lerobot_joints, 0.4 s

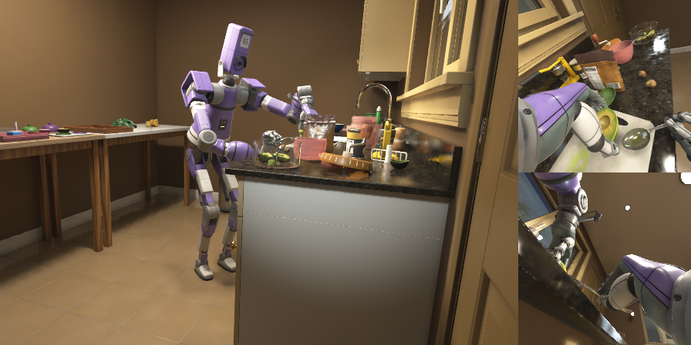R joints 64 11 -76 78 -92 -88 119, 580 -4 947, 99 -10 4, -5 -18 98, 0, tips 15 38 124, 21 51 126, 4 51 124, -12 49 122. L joints 93 29 -46 86 52 -80 31, 644 99 989, -3 -17 -98, -98 22 -1, 67, tips 14 -3 124, 24 -84 125, 6 -85 125, -10 -40 64. Torso joints 399. Base. Camera 1826 -1089 1099, -78 60 -19, 61 79 4
{"right_j1.pos": 63.9, "right_j2.pos": 11.4, "right_j3.pos": -76.3, "right_j4.pos": 78.0, "right_j5.pos": -92.4, "right_j6.pos": -87.9, "right_j7.pos": 118.8, "right_grip.pos": 0, "right_thumb_x.pos": 15.2, "right_thumb_y.pos": 37.8, "right_thumb_z.pos": 124.0, "right_index_x.pos": 21.3, "right_index_y.pos": 51.3, "right_index_z.pos": 126.0, "right_middle_x.pos": 3.7, "right_middle_y.pos": 50.9, "right_middle_z.pos": 124.4, "right_ring_x.pos": -12.5, "right_ring_y.pos": 48.7, "right_ring_z.pos": 122.1, "left_j1.pos": 93.4, "left_j2.pos": 28.6, "left_j3.pos": -45.6, "left_j4.pos": 85.5, "left_j5.pos": 52.4, "left_j6.pos": -79.7, "left_j7.pos": 30.6, "left_grip.pos": 69, "left_thumb_x.pos": 14.5, "left_thumb_y.pos": -2.9, "left_thumb_z.pos": 124.1, "left_index_x.pos": 24.2, "left_index_y.pos": -83.8, "left_index_z.pos": 125.5, "left_middle_x.pos": 6.5, "left_middle_y.pos": -85.2, "left_middle_z.pos": 125.2, "left_ring_x.pos": -9.8, "left_ring_y.pos": -40.2, "left_ring_z.pos": 63.8, "t1.pos": 399.2, "forward.pos": 0.0, "left.pos": 0.0, "turn_left.pos": 0.0}

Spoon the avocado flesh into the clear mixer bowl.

{"right_j1.pos": 64.5, "right_j2.pos": 8.7, "right_j3.pos": -76.9, "right_j4.pos": 70.8, "right_j5.pos": -96.0, "right_j6.pos": -91.5, "right_j7.pos": 125.6, "right_grip.pos": 0, "right_thumb_x.pos": 15.9, "right_thumb_y.pos": 49.2, "right_thumb_z.pos": 119.8, "right_index_x.pos": 20.5, "right_index_y.pos": 44.1, "right_index_z.pos": 123.8, "right_middle_x.pos": 3.8, "right_middle_y.pos": 49.8, "right_middle_z.pos": 123.9, "right_ring_x.pos": -12.3, "right_ring_y.pos": 45.7, "right_ring_z.pos": 120.6, "left_j1.pos": 90.9, "left_j2.pos": 29.2, "left_j3.pos": -47.0, "left_j4.pos": 97.1, "left_j5.pos": 45.7, "left_j6.pos": -84.0, "left_j7.pos": 42.6, "left_grip.pos": 54, "left_thumb_x.pos": 14.7, "left_thumb_y.pos": -7.3, "left_thumb_z.pos": 125.0, "left_index_x.pos": 24.1, "left_index_y.pos": -81.4, "left_index_z.pos": 125.4, "left_middle_x.pos": 6.4, "left_middle_y.pos": -83.4, "left_middle_z.pos": 125.7, "left_ring_x.pos": -9.9, "left_ring_y.pos": -40.3, "left_ring_z.pos": 64.5, "t1.pos": 399.2, "forward.pos": 0.0, "left.pos": -0.1, "turn_left.pos": 0.0}
